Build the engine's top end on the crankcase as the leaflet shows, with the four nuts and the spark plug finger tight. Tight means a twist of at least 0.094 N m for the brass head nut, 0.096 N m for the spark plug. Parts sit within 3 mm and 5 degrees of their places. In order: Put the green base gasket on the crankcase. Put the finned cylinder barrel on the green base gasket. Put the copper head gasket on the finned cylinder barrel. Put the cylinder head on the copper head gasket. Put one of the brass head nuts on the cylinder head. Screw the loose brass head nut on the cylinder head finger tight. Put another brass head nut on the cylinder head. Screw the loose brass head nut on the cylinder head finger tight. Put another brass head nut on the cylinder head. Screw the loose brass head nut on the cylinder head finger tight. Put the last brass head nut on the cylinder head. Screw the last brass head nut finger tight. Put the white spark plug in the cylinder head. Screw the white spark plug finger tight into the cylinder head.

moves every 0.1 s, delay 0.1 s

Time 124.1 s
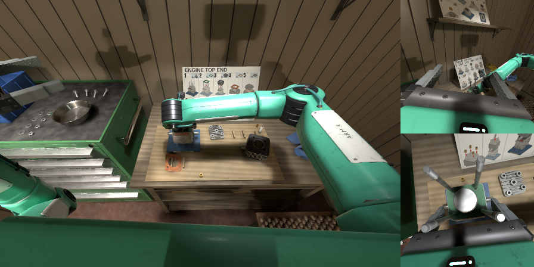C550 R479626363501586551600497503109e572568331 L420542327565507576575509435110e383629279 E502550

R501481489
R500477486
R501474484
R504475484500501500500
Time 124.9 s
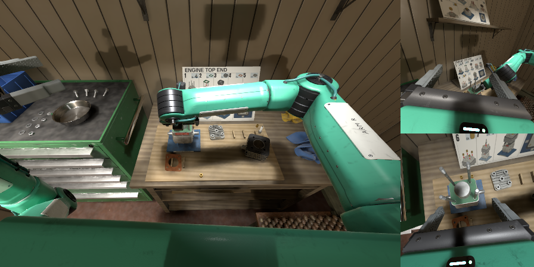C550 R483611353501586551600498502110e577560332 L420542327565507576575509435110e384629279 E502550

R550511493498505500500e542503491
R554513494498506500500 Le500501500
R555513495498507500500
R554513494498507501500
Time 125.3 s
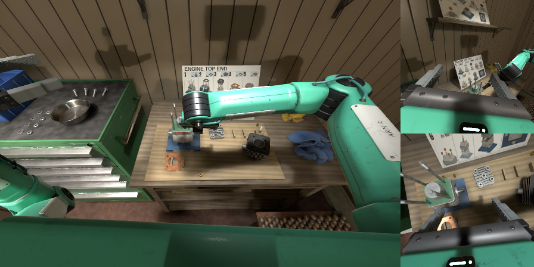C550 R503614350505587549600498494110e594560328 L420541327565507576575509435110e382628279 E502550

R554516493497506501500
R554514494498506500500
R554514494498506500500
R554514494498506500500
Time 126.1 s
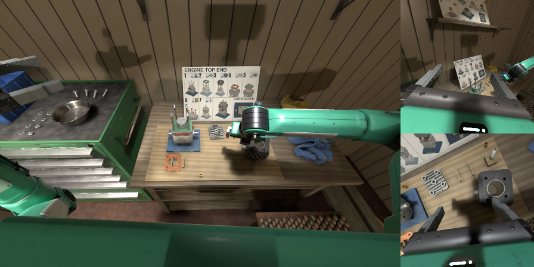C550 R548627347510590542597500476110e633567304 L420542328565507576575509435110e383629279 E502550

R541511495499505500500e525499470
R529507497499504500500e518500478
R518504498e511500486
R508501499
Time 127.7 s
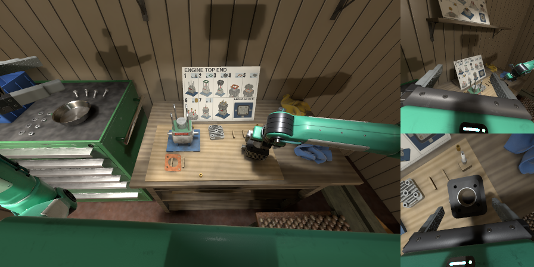C550 R567633346513591539595499469110e646567290 L420542328565507576575509435110e383629279 E502550

R502510503
R502514505
R503516507
R503518508
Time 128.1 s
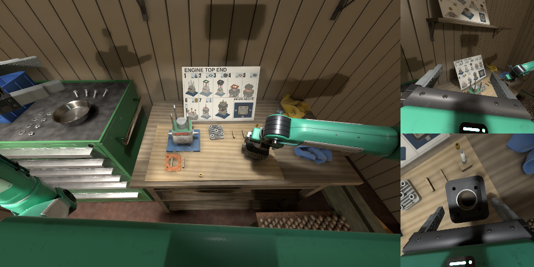C550 R567638348513591538595499469110e645569290 L420542328565507576575509435110e383629279 E502550

R503519507
R503516506
R502513504
R501507503
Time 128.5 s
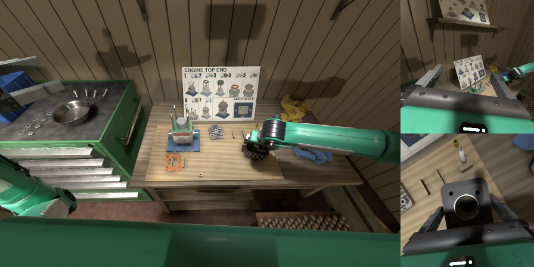C550 R569646351513591538595499469110e644572290 L420542328565507576575509435110e383629279 E502550

R500504501
hold
hold
hold
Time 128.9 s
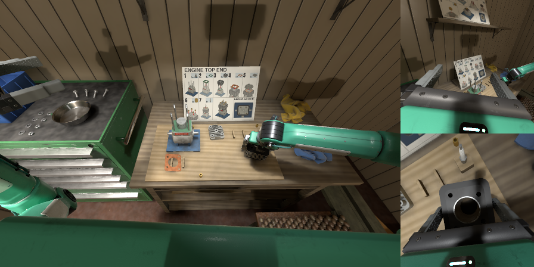C550 R569647352513591539595499469110e644574291 L420542328565507576575509435110e383629279 E502550

R501499499500500500460
R501499499500500500460
R500499499500500500460
R500499499500500500490
R500499499500500500490
R500499499500500500490
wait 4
R500496499e500495502
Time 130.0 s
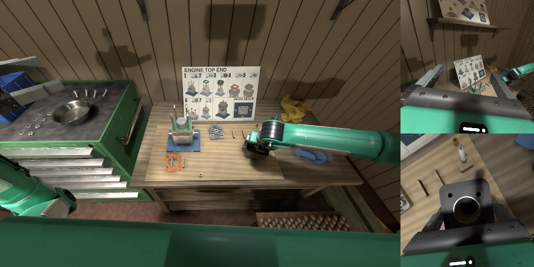C550 R569647352513591538595500469100e644574291 L420542328565507576575509435110e383629279 E502550

R498491499500499500500
R492482498500495500500
R484473498501489500500
R472464495501482500500
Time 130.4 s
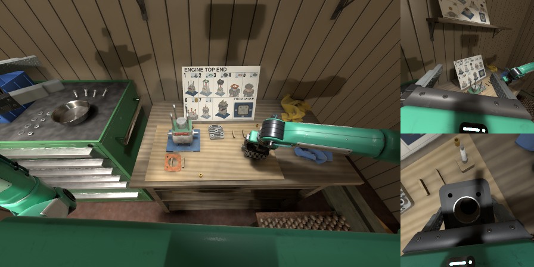C550 R567645351512592538596499472100e643571291 L420541327565508576575509435110e382629278 E502550

R463461494501476500500
R457462493501472501500e490482514
R454464493501470501500e489481516
R453463492501469500500e486482518
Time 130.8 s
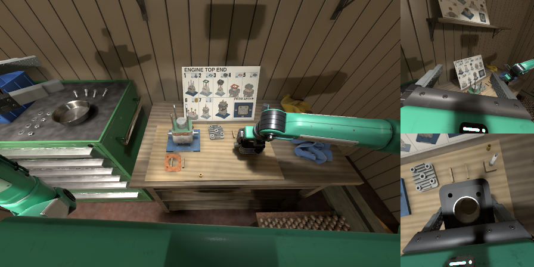C550 R553632349499592540600500504100e641566295 L420542327565507576575509435110e383629279 E502550

R453463491501468500500e483482519
R453463491501468500500e481483520
R454464491500469500500e480484520 Le499500501
R453463491500469501500e477483521 Le500500501
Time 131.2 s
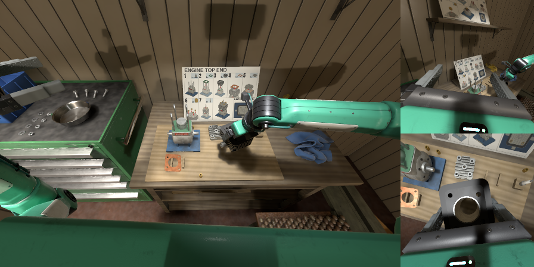C550 R534618346481592535587499549100e635559303 L420542327565507576575509435110e383629278 E502550

R454463491501469501500e476481520
R455463490501469501500e474484520
R455463490501469501500e469485521
R455463490501469501500e467486521
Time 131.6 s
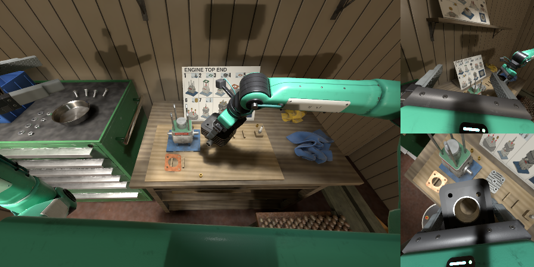C550 R515604342468592523556499583100e625551312 L420542327565507576575509435110e383629279 E502550

R456463491501469501500e464489521
R461467491500472500500e465492519
R468472492500476501500e469493515
R478478493501483501500e478495510
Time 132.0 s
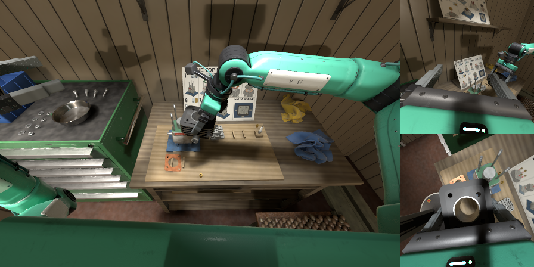C550 R496591338461592506515500599100e610547320 L420542327565507576575509435110e383629278 E502550

R487484495501490501500e486497506
R495491497500495501500e493500503
Re497501501
hold
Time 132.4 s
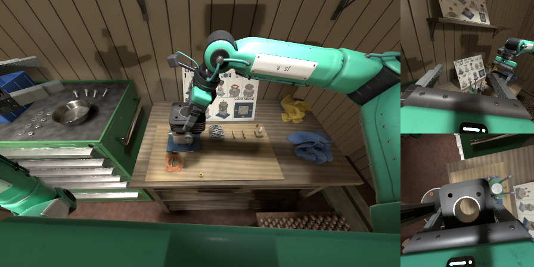C550 R489585336460592499496500600100e604545323 L420542327565507576575509435110e383629278 E502550

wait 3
R502496498
hold
R502496498
R502496498
hold
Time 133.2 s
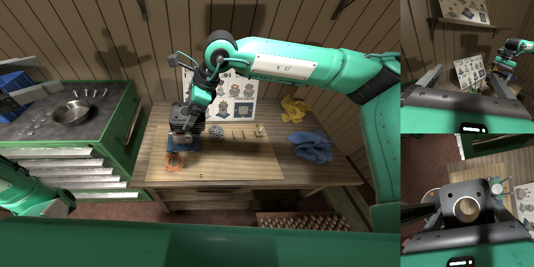C550 R489585336460592499496500600100e604545323 L420542327565507576575509435110e383629278 E502550

hold
R500496502
R498497508
R495498517
R492498524
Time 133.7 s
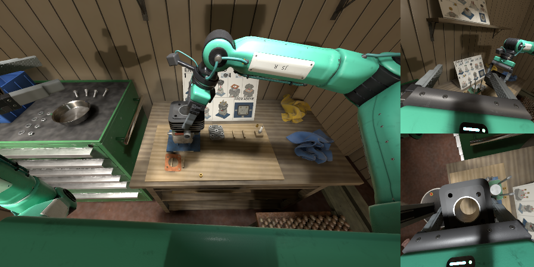C550 R488586339460592499496500600100e603546324 L420542327565507576575509435110e383629279 E502550

R489499531
R488499535
R488500536
R489499534
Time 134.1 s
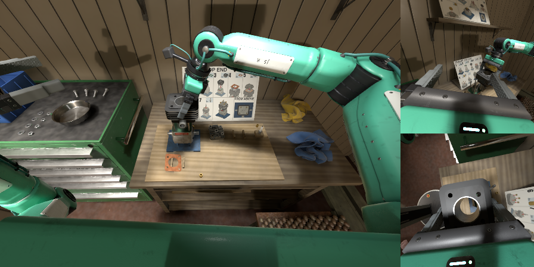C550 R483587353460592499496500600100e596547327 L420542327565507576575509435110e383629278 E502550

R490500528501500500500
R493500521
R497502512
R500503505
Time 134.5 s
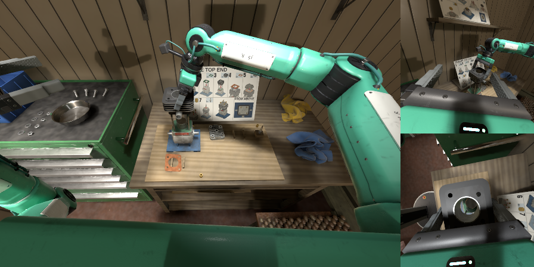C551 R478589364461592499496500600100e588549329 L420542327565507576575509435110e383629278 E502550

R501503500
R501502499e500502500
R501501498e499499500
R502499498
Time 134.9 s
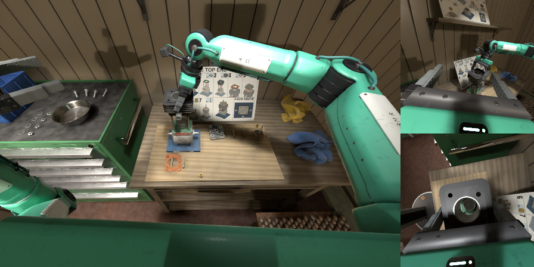C550 R478592365460592499496499600100e587551329 L420542327565507576575509435110e383629278 E502550

hold
hold
hold
hold
R501498499
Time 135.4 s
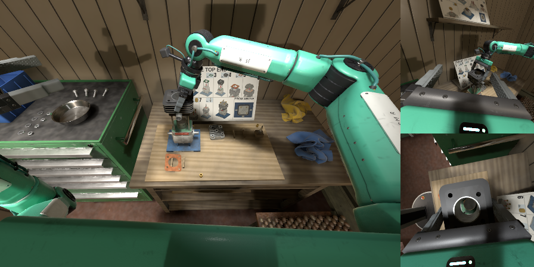C550 R478592365461592499496499600100e587550329 L420541327565507576575509435110e383629278 E502550

R501502499
R502507498
R502511498
R502515498
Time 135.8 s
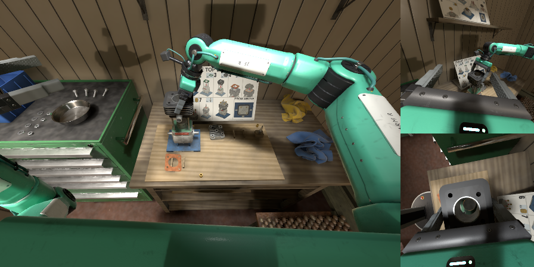C550 R478596365461592499496499600100e587551329 L420541327565507576575509435110e383629278 E502550

R502518498
R502520498
R501520499
R501519498
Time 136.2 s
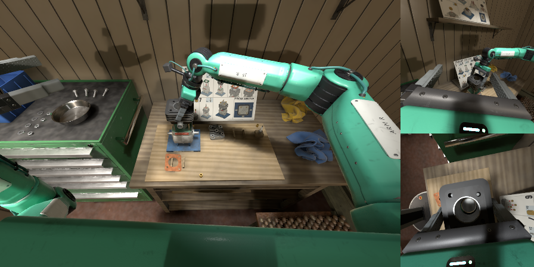C550 R478605365460592499496499600100e587556329 L420541327565507576575509435110e383629278 E502550

R502518498
R502515498
R502512498
R502507499
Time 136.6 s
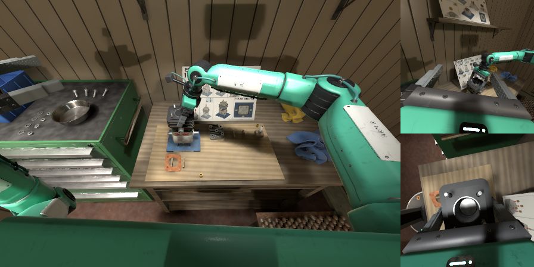C550 R478614365460592499496499600100e587561329 L420541327565507576575509435110e383629278 E502550

R502504499
R502501498
R502499498
hold
hold
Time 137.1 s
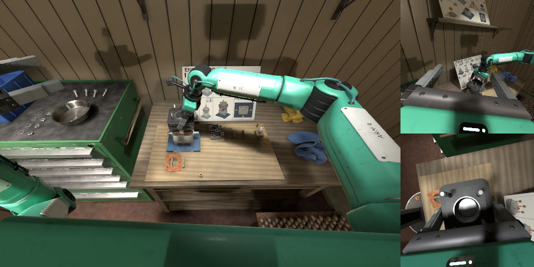C550 R478617365460592499496499600100e587563329 L420541327565507576575509435110e383629279 E502550

R501502499500500500510
hold
hold
hold
hold
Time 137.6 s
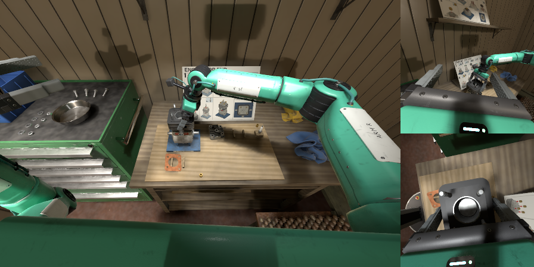C550 R478618366460592499496499600110e587564330 L420542327565507576575509435110e383629279 E502550

hold
R502496498
R504491498
R507485499
R510479499
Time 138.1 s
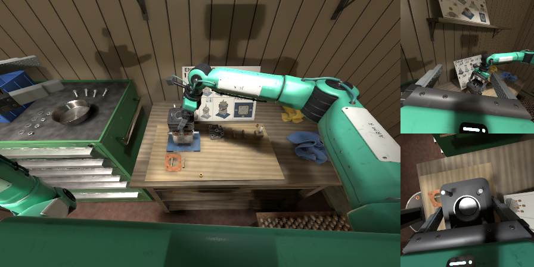C550 R479615365460592499496499600110e588563329 L420542327565507576575509435110e383629279 E502550

R512474499
R512470498
R511471495
R506472490500500499500
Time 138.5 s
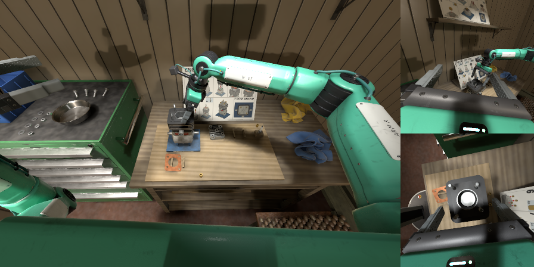C550 R483605365460592499496499600110e592558329 L420541327565507576575509435110e383629279 E502550

R498474480501500497500
R490477471501499496500e490478502
R482482462501499494500
R476487456500499494500
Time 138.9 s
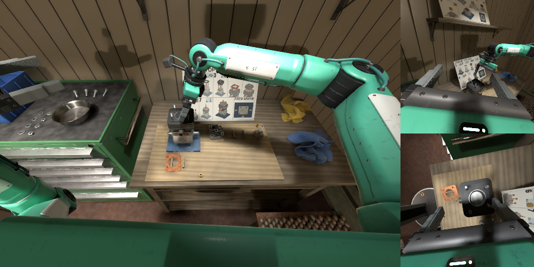C550 R481595356465594500496498600110e592551328 L420542327565507576575509435110e383629279 E502550

R474493452500499493500
R475497452501499493500
R478506458501499494500
R482516465501498494500
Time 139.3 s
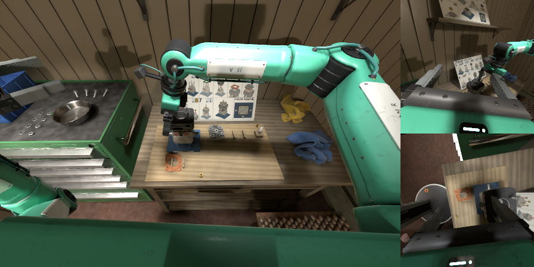C550 R471593337474597501494497600110e581543330 L420542327565507576575509435110e383629278 E502550

R489529476501498493500
R494540486501499493500
R499549494501499494500
R502553498501499494500e485521503
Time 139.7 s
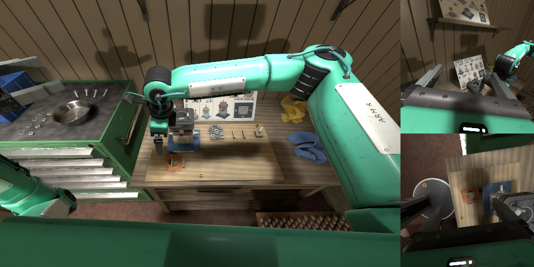C550 R466608329484599502492496600110e570544332 L420542328565507576575509435110e384629279 E502550

R503555499501499494500e484521502 Le500501500
R503555499501499494500
R503550499501499494500
R502541499502499495500
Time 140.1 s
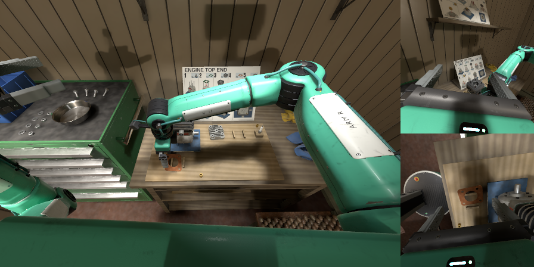C550 R467631329493600503490496599110e563553332 L420542327565507576575509435110e383629279 E502550

R502530499501499497500
R502518499501500498500
R502508500501500499500
R501502499
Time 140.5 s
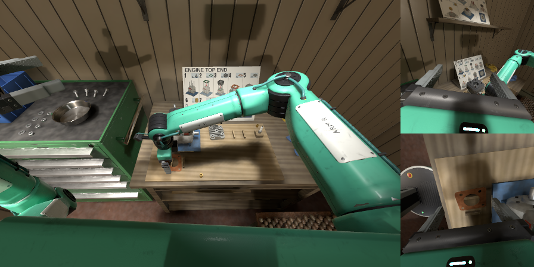C550 R467642329498600505489495599110e559560332 L420542327565507576575509435110e383629279 E502550

hold
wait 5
R501498500
hold
R501499499
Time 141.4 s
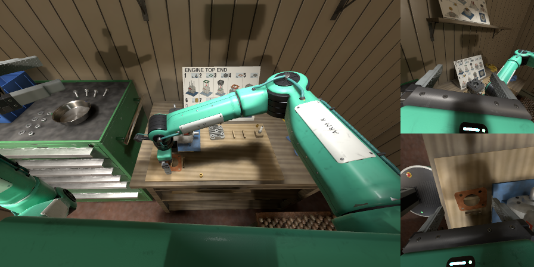C550 R467642329498600505489495599110e559560332 L420542327565507576575509435110e383629279 E502550

hold
R501501499500500500490
R500503500
R500507502
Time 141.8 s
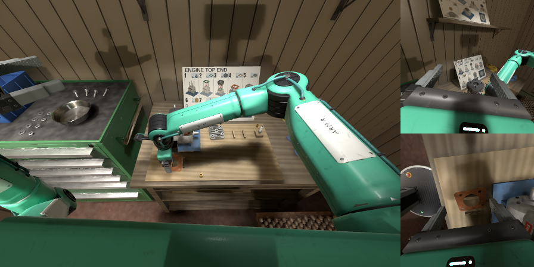C550 R467643329498600505489495599100e559560332 L420542327565507576575509435110e383629279 E502550

R501512504
R501516505499499500500
R501518505
R500517504
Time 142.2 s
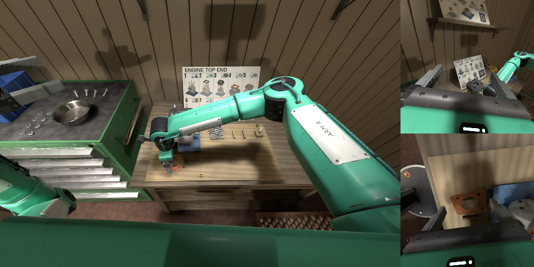C550 R467649331498600504488496599100e558564332 L420542328565507576575509435110e383629279 E502550

R500515501
R501510500
R501505500
hold
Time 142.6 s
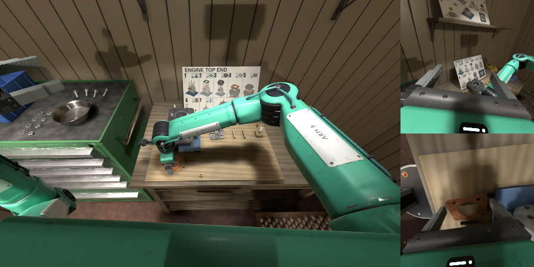C550 R467654332498600504488496599100e557568332 L420542327565507576575509435110e383629279 E502550

R501500499
hold
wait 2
R501499499500500500484
hold
